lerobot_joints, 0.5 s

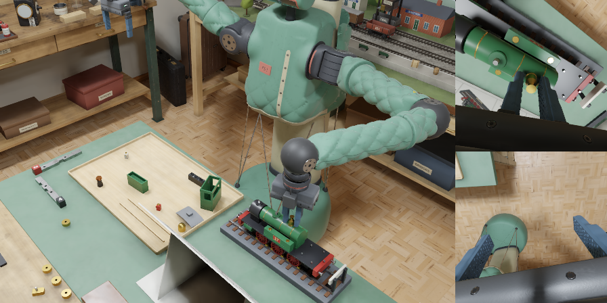R joints -5 118 29 115 -55 96 -145, 558 -449 330, 0 0 -100, 0 -100 0, 110. L joints 108 57 -99 80 -81 97 -147, 861 513 156, 0 0 -100, -18 98 0, 21. Torso joints 470. Base. Camera 1679 924 1047, -64 -49 -60, -61 79 1
{"right_j1.pos": -5.4, "right_j2.pos": 118.4, "right_j3.pos": 28.6, "right_j4.pos": 114.8, "right_j5.pos": -55.1, "right_j6.pos": 95.9, "right_j7.pos": -144.7, "right_grip.pos": 100, "left_j1.pos": 108.5, "left_j2.pos": 56.6, "left_j3.pos": -99.3, "left_j4.pos": 80.1, "left_j5.pos": -81.4, "left_j6.pos": 97.4, "left_j7.pos": -146.5, "left_grip.pos": 19, "t1.pos": 469.5, "forward.pos": 0.0, "left.pos": 0.0, "turn_left.pos": 0.0}

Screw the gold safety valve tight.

{"right_j1.pos": -5.4, "right_j2.pos": 118.5, "right_j3.pos": 28.7, "right_j4.pos": 114.6, "right_j5.pos": -55.0, "right_j6.pos": 96.1, "right_j7.pos": -144.8, "right_grip.pos": 100, "left_j1.pos": 109.7, "left_j2.pos": 56.4, "left_j3.pos": -101.1, "left_j4.pos": 79.9, "left_j5.pos": -80.4, "left_j6.pos": 96.9, "left_j7.pos": -130.4, "left_grip.pos": 21, "t1.pos": 467.5, "forward.pos": 0.0, "left.pos": 0.0, "turn_left.pos": 0.0}
